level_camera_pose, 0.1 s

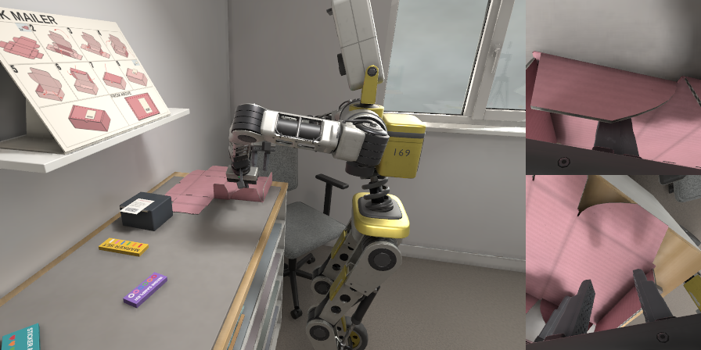R -7 461 1246, -7 97 -23, 82 19 53, 45. L -62 514 1119, 8 91 41, -98 -1 21, 0. Base. Camera 543, 0 37 93, 100 -1 0
R498615562493597477582519553045 L485628530508591541402499521000 B500500500

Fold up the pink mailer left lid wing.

R500619570496598481560518578045 L485633530509591540402500522000
